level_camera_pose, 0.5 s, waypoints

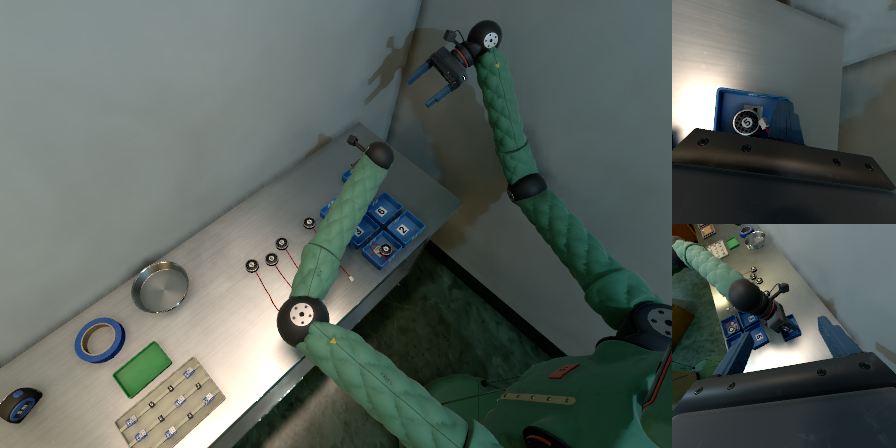R 285 715 863, -73 59 -35, -44 -1 90, 90. L 156 980 814, -7 82 58, 80 -30 52, 0. Camera 1041, 5 86 50, 100 -6 0
R571679466427559465456499590090 L539745454493582558580470552000

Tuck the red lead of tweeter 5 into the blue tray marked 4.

L539746452496584554595487527000
